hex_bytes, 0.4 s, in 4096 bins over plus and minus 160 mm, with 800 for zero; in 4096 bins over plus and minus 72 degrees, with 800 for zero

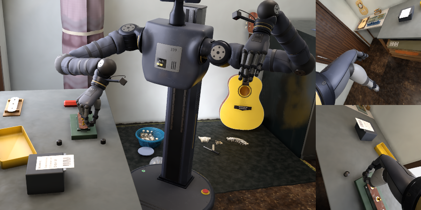R -219 661 1313, 0 100 1, -60 0 -80, 7, tips 16 31 125, 16 60 125, 7 45 62, -10 43 56, -22 42 51. L 325 394 1217, 0 100 0, 45 0 89, 96, tips 15 12 123, 21 -106 124, 4 -106 125, -13 -107 122, -28 -104 102. Camera 740, 2 40 92, 100 -6 0

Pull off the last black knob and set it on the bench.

B9A906988800800800FFF80881C7F480B7E07F3800800800800800800800800800800800800800800800000800800800800800800800800800800800800800800800
